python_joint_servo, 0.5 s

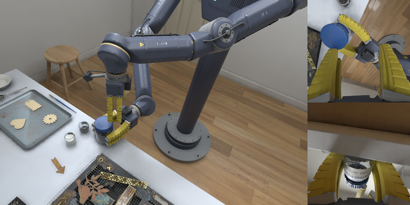R joints 47 7 -85 49 -35 -67 142, 819 -76 38, 100 -7 0, 7 100 0, 61. L joints 68 -16 -47 27 73 -109 -163, 734 -78 112, 0 0 -100, -78 -62 0, 92. Camera 1065 271 619, -62 -37 -69, -61 79 13
right.servo_j([0.818, 0.131, -1.485, 0.860, -0.619, -1.171, 2.474])
right.gripper.move(0.061)
left.servo_j([1.186, -0.272, -0.823, 0.466, 1.268, -1.905, -2.837])
left.gripper.move(0.092)

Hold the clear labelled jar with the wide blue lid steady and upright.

right.servo_j([0.788, 0.173, -1.463, 0.968, -0.606, -1.220, 2.434])
right.gripper.move(0.051)
left.servo_j([1.186, -0.272, -0.823, 0.469, 1.268, -1.907, -2.835])
